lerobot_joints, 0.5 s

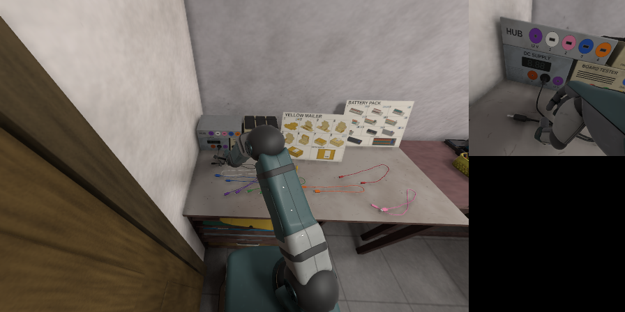R joints -23 50 100 -16 44, 648 284 20, 10 49 -87, 98 -19 0, 8, tips 17 30 106, 18 64 107, 7 43 73. Torso joints 625. Base. Camera 19 176 757, 68 3 -74, 4 -100 0
{"j1.pos": -22.8, "j2.pos": 49.6, "j3.pos": 100.4, "j4.pos": -16.4, "j5.pos": 43.7, "grip.pos": 9, "thumb_x.pos": 17.1, "thumb_y.pos": 30.1, "thumb_z.pos": 106.0, "index_x.pos": 17.6, "index_y.pos": 63.9, "index_z.pos": 107.5, "middle_x.pos": 6.6, "middle_y.pos": 43.3, "middle_z.pos": 72.6, "t1.pos": 625.5, "forward.pos": 0.0, "left.pos": 0.0, "turn_left.pos": 0.0}

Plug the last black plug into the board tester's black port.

{"j1.pos": -23.0, "j2.pos": 49.0, "j3.pos": 99.8, "j4.pos": -14.2, "j5.pos": 41.7, "grip.pos": 10, "thumb_x.pos": 17.0, "thumb_y.pos": 28.9, "thumb_z.pos": 106.4, "index_x.pos": 17.3, "index_y.pos": 65.0, "index_z.pos": 107.7, "middle_x.pos": 6.6, "middle_y.pos": 43.2, "middle_z.pos": 74.6, "t1.pos": 625.5, "forward.pos": 0.0, "left.pos": 0.0, "turn_left.pos": 0.0}
